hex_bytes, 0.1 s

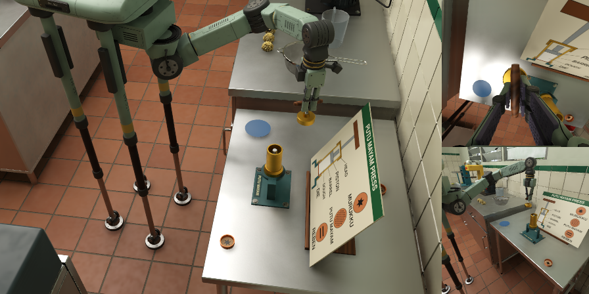R 243 888 1077, 0 100 0, 13 0 -99, 13. Base. Camera 1131, -2 70 71, 100 3 0

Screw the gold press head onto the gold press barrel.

7318DD7A780181287FF10800800800
